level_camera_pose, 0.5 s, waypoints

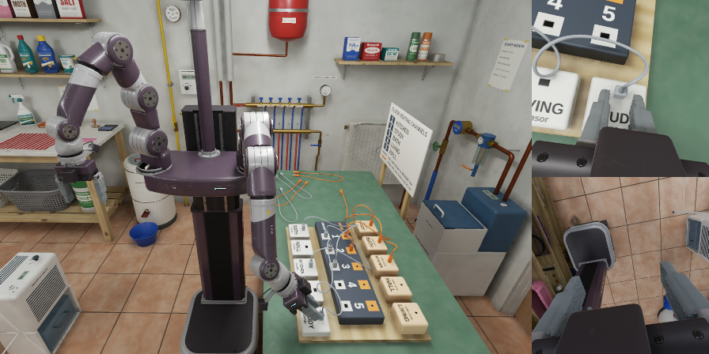R -553 505 772, 0 100 0, -100 0 0, 94. L 150 748 561, 65 76 -2, 1 -3 -100, 27. Base. Camera 823, 1 48 88, 100 -1 0
R362626443500600500400500500094 L537687390565576498501497400027 B500500500

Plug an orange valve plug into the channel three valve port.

L535660401562578504495510401027
